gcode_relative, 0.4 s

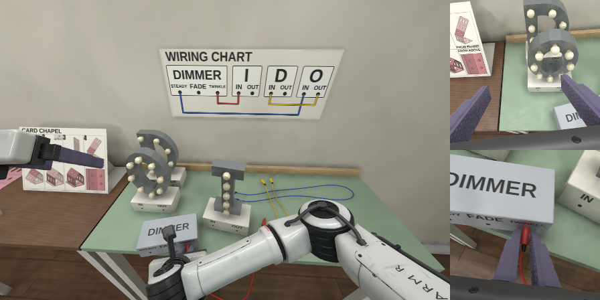R 394 132 34, 59 12 -80, 20 -98 0, 15. L 441 380 349, 67 6 -74, 9 -100 0, 111. Base. Head 2 34. Camera 158 3 589, 83 3 -56, 3 -100 0

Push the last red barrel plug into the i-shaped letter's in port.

T1 G91 G1 X-3.8 Y-1.0 Z4.0 A0.0 B0.0 C0.0 S30.6
